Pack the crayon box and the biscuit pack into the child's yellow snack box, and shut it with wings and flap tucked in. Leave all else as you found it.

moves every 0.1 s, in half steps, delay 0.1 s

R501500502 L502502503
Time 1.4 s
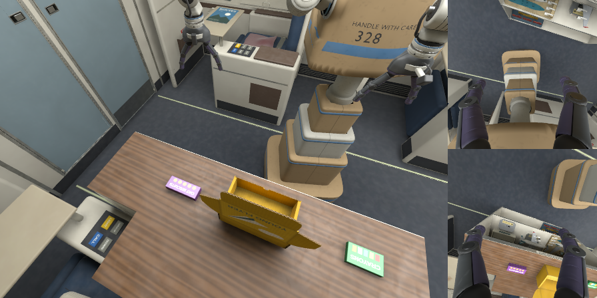C556 R477613421500600500599500488126t500426646i500574647e506530465 L619611367500600500401500512126t500575646i500426647e672530366

B502497498
B508490492
R501502502 L500502500 B516480483
B523470475
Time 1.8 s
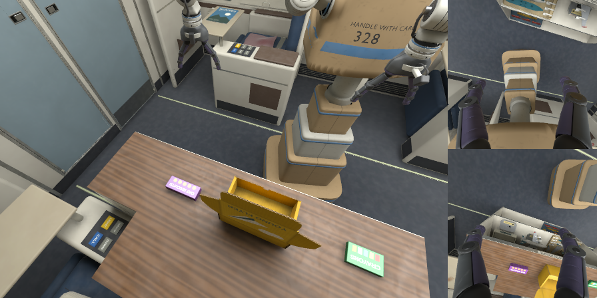C556 R472612423500600500599500485126t500426646i500574647e502530465 L613610365500600500401500515126t500575646i500426647e665530362

B528462469
B533455463
B536451459
B538449457
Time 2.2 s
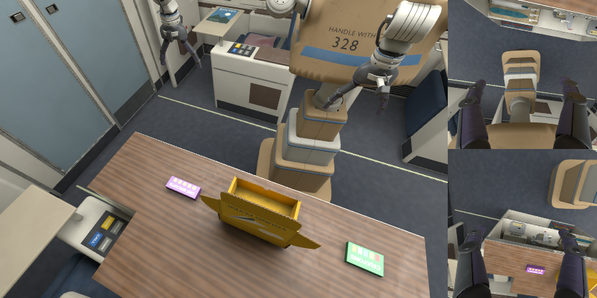C556 R451613429500600500597500475126t500426646i500574647e486530468 L585611356500600500403500525126t500575646i500426647e637530349

B538448457
B536451460
L504500502 B533455463
B529462468
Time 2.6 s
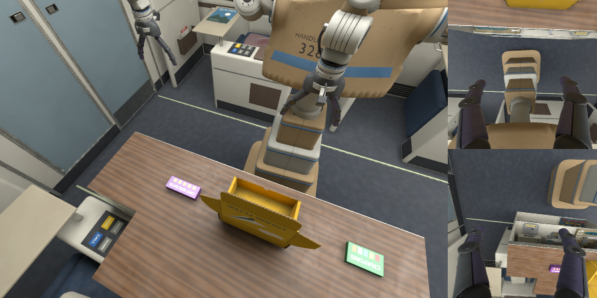C556 R428613439500600500593500463126t500426646i500574647e468530474 L552611350501600500407500537126t500575646i500426647e604530337

B523470475
B516480483
B508490491
hold
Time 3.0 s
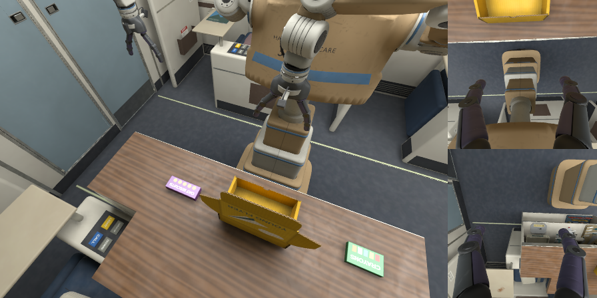C556 R419613444500600500591500458126t500426646i500574647e461530477 L538610349501600500409500542126t500575646i500426647e590530333

hold
hold
hold
R514510456491502492500e491488479 L527508463492500503500t500492500i500508500e532482485
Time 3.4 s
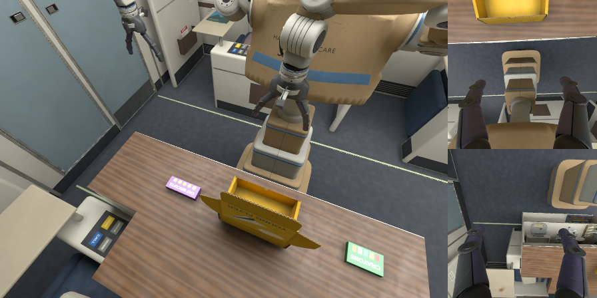C556 R419613444500600500591500458126t500426646i500574647e460530477 L538610349500600500409500542126t500575646i500426647e588530333

R529516411482504484500e481488466 L556514428485500507500t500492502i500506502e563466471
R538518394479502483500 L570518412486500508500t500485504i500523505e574472462
R535520396477502490500 L568518411485500507500t500498499i500503499
R532520398473500501500 L566518413483500508500i500500498
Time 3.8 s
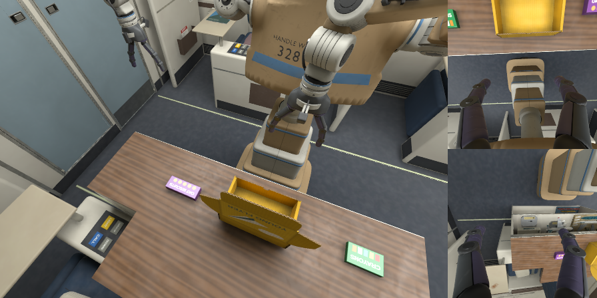C556 R425617424510599487589485457126t500426646i500574647e455532472 L550614331495599490409500542104t500562649i500442650e602525325

R535520402469500509500 L566518415483500508500t500504497i500495496
R536520400464496506500 L566518415483500508500t500499499i500499498
R535518402462494497500 L563518415482500506500t500490502i500515502
R534520397473494488500 L565518414482500506500t500476502i500535501
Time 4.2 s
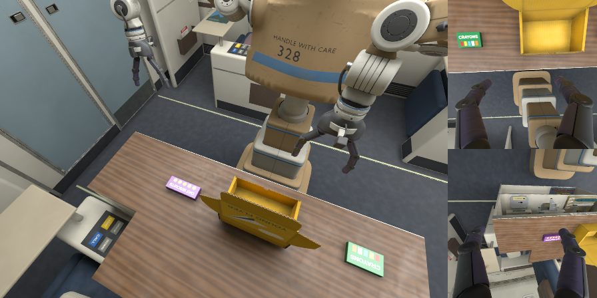C556 R432621402509593463591477464126t500426646i500574647e451542475 L563617312489597477409500542107t500563646i500439647e618527317

R533522396486496486500 L565518414483500508500t500500499i500498500
R534526392493498491500 L566518413483500508500t500507498
R536526393493502501500 L565518414482500506500
R535524399492504506500e458634414 L567518414482500506500
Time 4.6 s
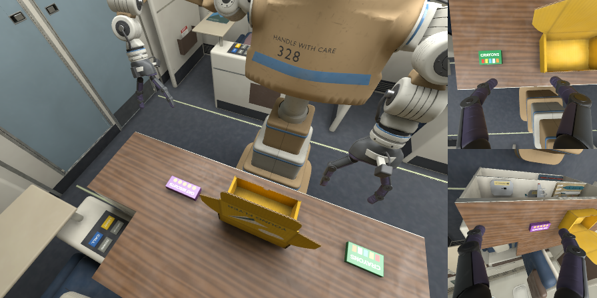C556 R438625381516589458589469468126t500426646i500574647e442554466 L575620296485593468409500542101t500560646i500443648e631531312

R533522406493504511500e474612406 L566518415483500508500
R535524399494504515500e483578391 L565520414483500508500
R538526394495506519500e491546388 L563522418482500506500
R540526389494508522500e497522383 L554528430485500507500
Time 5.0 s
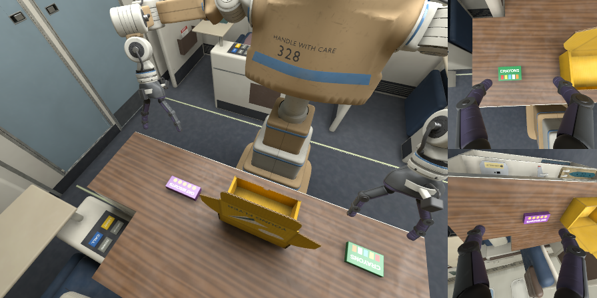C556 R446631357505588453591476466126t500426646i500574647e435580440 L590625275479587456409500542108t500563646i500438647e653541310

R541528387494508525500e506506378 L542534447487500505500e551550500
R537528395496508524500e515496379 L524544469e531554494
R535526399496508524500e524488382 L513550485
R533526406499508524500e534480382 L505556496498500501500
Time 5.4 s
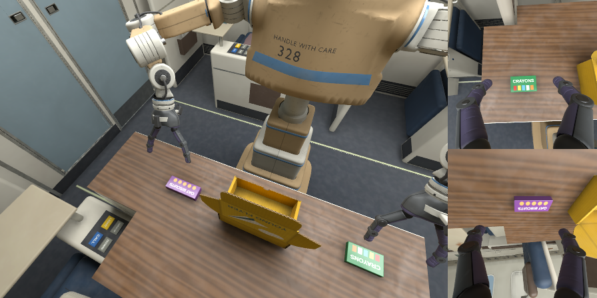C556 R454636333488586450592491461126t500426646i500574647e438580413 L596633266478584451409501542108t500563646i500438647e660551309

R528522422499506521500e539474398 L501554502
R515514455498504514500e526484442 L500534503
Re510492480
R500504503 L501502504
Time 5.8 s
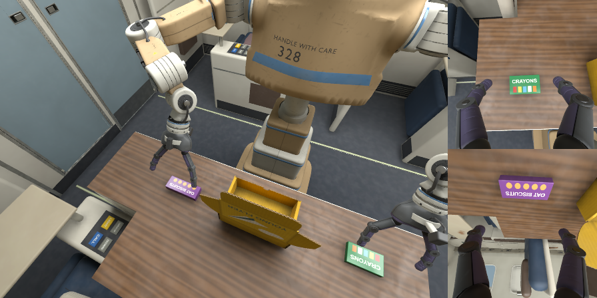C556 R457638321477584450591501458126t500426646i500574647e443576399 L596641266477584451409500542108t500563646i500438647e660556308

hold
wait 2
R501504504 L500502503
R501504504
hold
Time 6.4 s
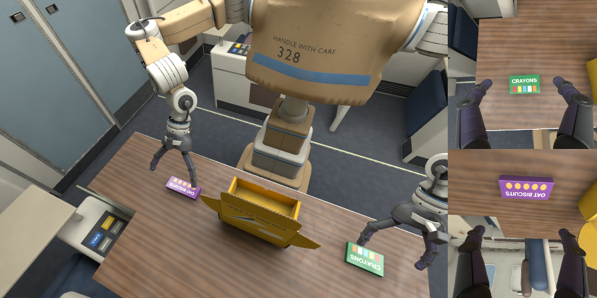C556 R457639322477584450591500459126t500426646i500574647e443576400 L596641266477584451409500542108t500563646i500438647e660556309

R500502503
hold
hold
R501506502e502510499 L500506503e502510499
R501518502e504534499 L500518503e509538498
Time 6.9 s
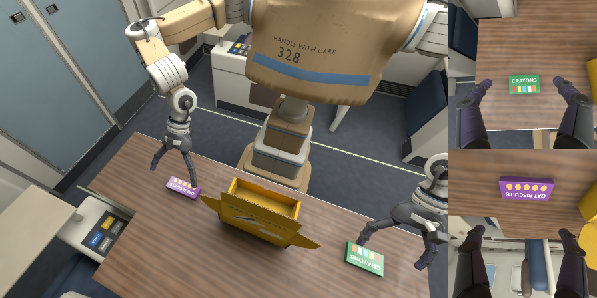C556 R457639322477584450591500458126t500426646i500574647e443577400 L596641266477584451409500543108t500563646i500438647e660557308

R501536502e504554499 L501534502e513566500
R501550502e504566499 L501548502e513580500
R500554503500500500500e504570499 L501554502e510582500
R500548503e504564499 L500550500e507574499
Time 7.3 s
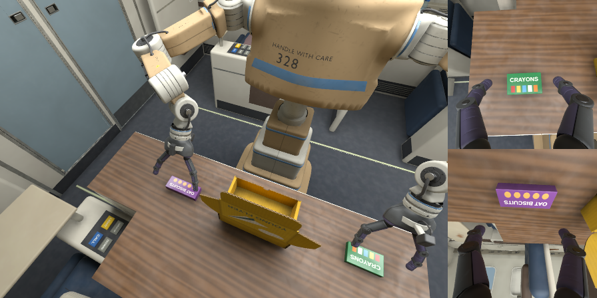C556 R457648322477584451591500459126t500426646i500574647e444587400 L596649266477584451409500542108t500563646i500438647e662568308

R500544503e503554498 L501544502e506566501
R501540502e502550496 L501538502e506564501
R501538502e502550496 L500538503e506568501
R501524502e501536494 L500526503e503560500
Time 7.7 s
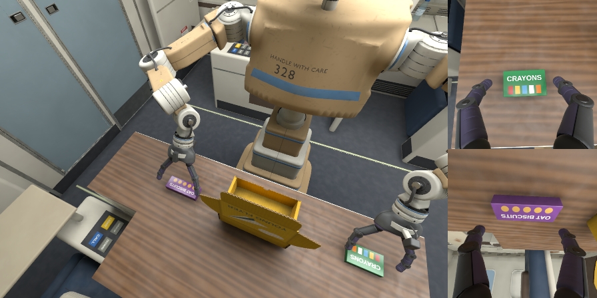C556 R457658322477584451591500458126t500426646i500574647e444602400 L596659266477584451410500543108t500563646i500438647e664587309

Le503538500
hold
hold
hold
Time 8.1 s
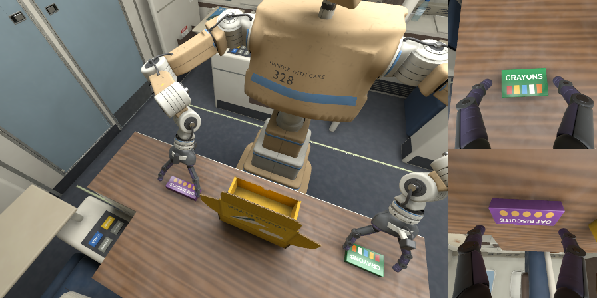C556 R457659322477584450591500458126t500426646i500574647e444604399 L596660266477584451409500543108t500563646i500438647e664592309

hold
R509508508e500492497 L497508502500498500500
R520512515e497490500 L492512503
R514508512e499490498 L495510504
R505504506
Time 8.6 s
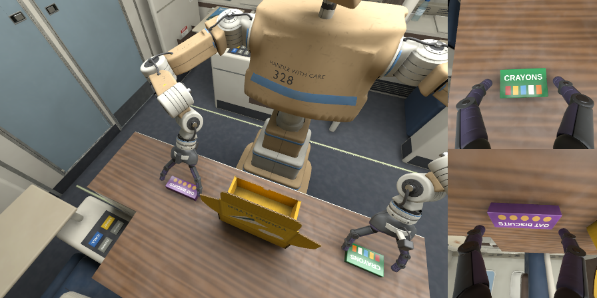C556 R459660324477584450591500458126t500426646i500574647e444603399 L595662266478584451409500542108t500563646i500438647e663593308

hold
hold
R501520502500502500500t500505500i500494500e498500501 L500516503500498500500t500492500i500505499
R500536503t500512500i500488500e498502504 L498528501t500486500i500511499
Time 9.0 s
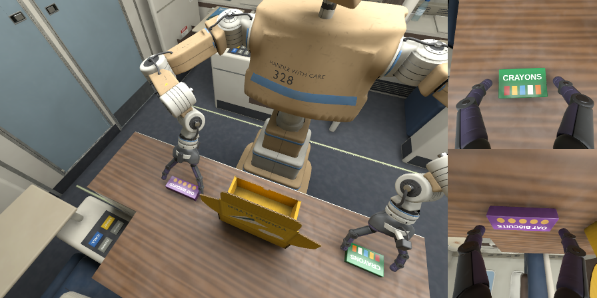C556 R460661324477584450591500458126t500426646i500574647e444603399 L595662266478584450409500542108t500563646i500438647e663593308

R498532501t500512500e498502504 L500526500i500511500
R500520503t500510500i500490500e498500504 L501516502i500512500
R501510502t500499501i500497502e498498501 L502510503t500505501i500505501
Rt500502502i500490503 Lt500501501i500510501
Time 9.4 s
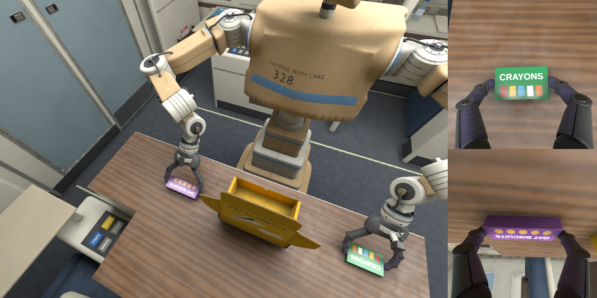C556 R459666324477584451591500457115t500434645i500566646e443603400 L595667266478584450409500541091t500553646i500445646e663595308

R501504502t500504503i500489504 Lt500498501i500511501
Rt500508502i500488502 Lt500493500i500511500
L498500501t500490500i500510500
R500496500e499486496 L498494501i500510500
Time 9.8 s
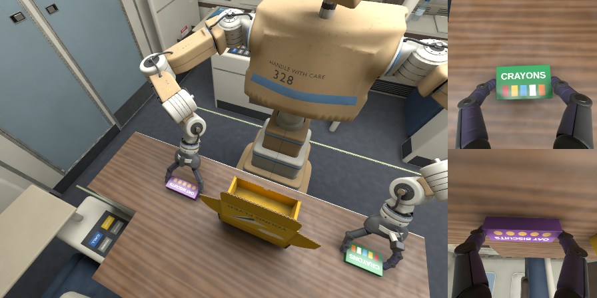C556 R460666324477584451591500458114t500433647i500565647e443603400 L595667266478584450409500541090t500555646i500449646e663595308

R501476502e495464494 L498468501
R501452502e495444491 L495442504t500493500i500511500
R504442502e496432488 L480434513
R508442501e502432486 L460436521500500500500e458448479
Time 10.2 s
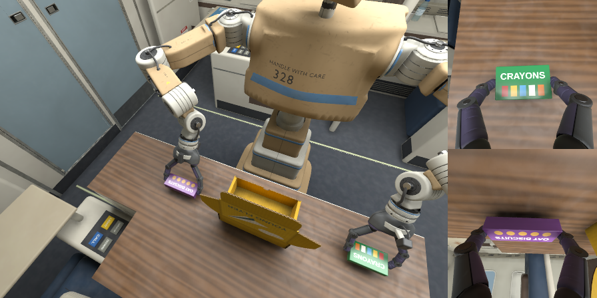C556 R460659324477584450591500458114t500434647i500565647e443596399 L594658267478584450409500541090t500555646i500448646e662592308

R511444501e507440487 L439440530e430428479
R514444502e507440489 L424442536e416416484
R516450500e510444490 L417456540e404416491
R517454499500498500500e511448491 L412468541e397420502
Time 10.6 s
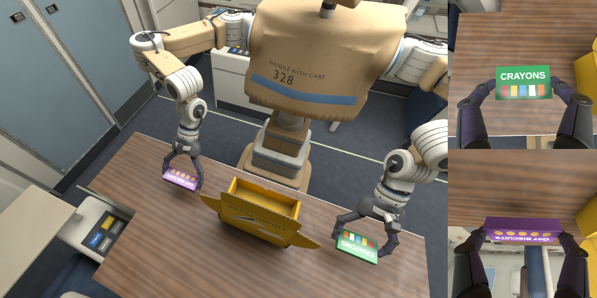C556 R462647324477584450591500458114t500434647i500565647e443583397 L580646273477584450409500541090t500555646i500448646e649578304

R511472501e508466494 L407482540e390428512
R504490502 L404492540e386444520
L406498538e395466524
L402500541
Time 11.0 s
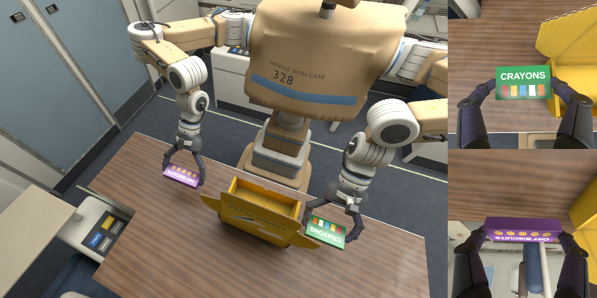C556 R464642324477584450591500458114t500434647i500565647e445576396 L558642282478584450409500541090t500555646i500448646e620562308

L401500542
L405500541
L408502542e411498545
L414504539e417494553
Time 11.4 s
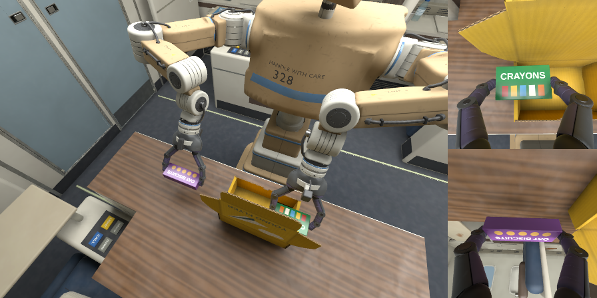C556 R464642324477584450591500458114t500434647i500565647e445576396 L537642291478584450409500541090t500555646i500448646e599562316

R502500503 L422506536e428500551
L432508533e441510544
L460506521e466512524
L489504509
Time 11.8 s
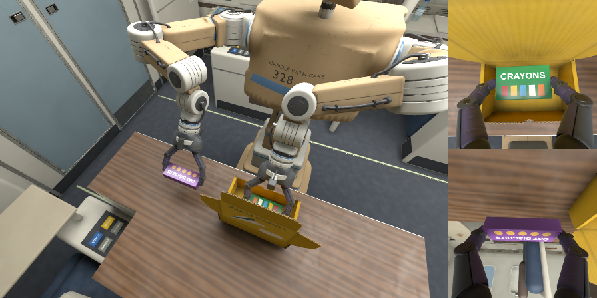C556 R464642324477584450591500458114t500434647i500565647e445576396 L523643297478584450409500541090t500555646i500448646e586564325

L501502502
hold
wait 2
R504500499 L504500499
R504498499
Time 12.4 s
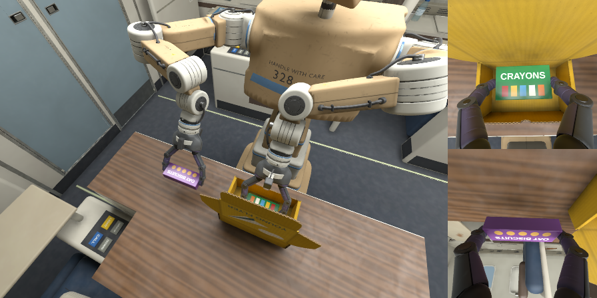C556 R464642324477584450591500458114t500434647i500565647e445576396 L523644297478584450409500541090t500555646i500448646e586564325

hold
hold
hold
L503528500
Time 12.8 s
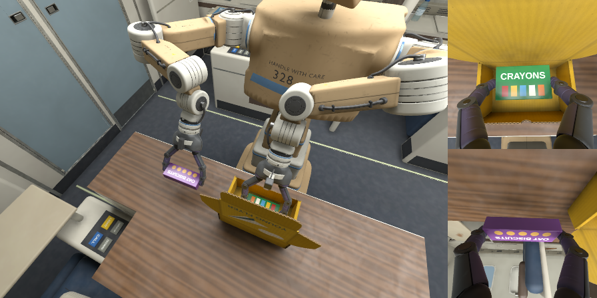C556 R464642324477584450591500458114t500434647i500565647e445576395 L523644297478584450409500541090t500555646i500448646e586564324

L503556500
L501568502
L502566503
L504560502
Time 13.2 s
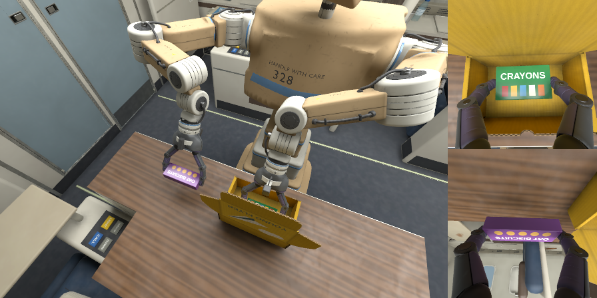C556 R464642324477584450591500458114t500434647i500565647e445576395 L523656297478584450409500541090t500555646i500448646e584572323

L503552500
L501540502
L502528503
L503514500
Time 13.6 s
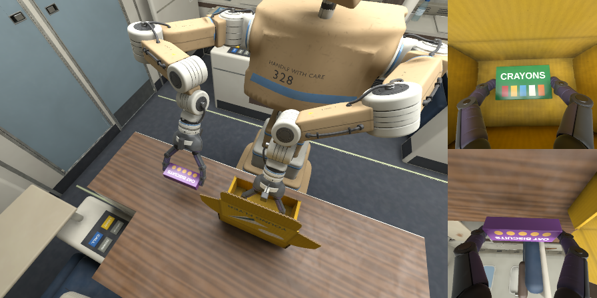C556 R464642324477584450591500458114t500434647i500565647e445576395 L523665297478584450409500541090t500555646i500448646e583578323

hold
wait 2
L501502502t500496500i500505500
L501504502t500499500i500500501
Lt500502500i500498500
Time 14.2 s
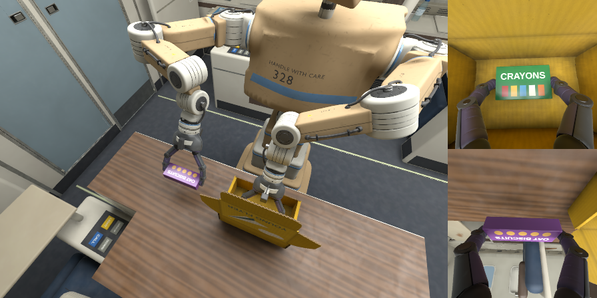C556 R464642324477584450591500458114t500434647i500565647e445576395 L523666296478584450409500541091t500555646i500448646e583579323

L503498500t500504500i500496500
L504494502t500508500i500492500
R509500498 L502486503t500506500i500493500
R536500484t500505501i500488502e523478471 L503452508t500502500
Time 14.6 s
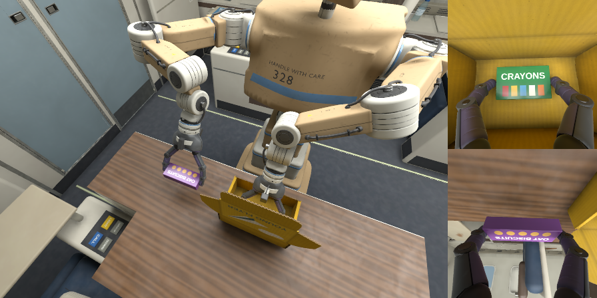C556 R464642323477584450591500458114t500434647i500565647e445576395 L523665297478584450409500541103t500561646i500442647e583577323

R566502471e551454445 L506414511i500499500
R581500464e567444437 L510398510e523434500
R582500466e577448439 L518402506e528440496
R581502467e575468444 L542428495e544448485
